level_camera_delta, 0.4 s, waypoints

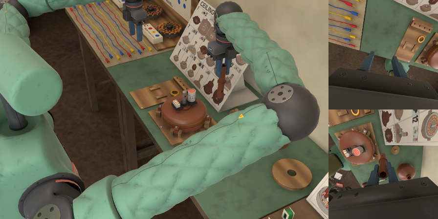R 196 749 1079, 1 100 0, 90 -1 44, 21. L -117 765 1361, 0 100 -1, 52 0 -85, 50. Camera 963, 0 65 76, 100 1 0

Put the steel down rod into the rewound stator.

R402445476500500500479 L500500500
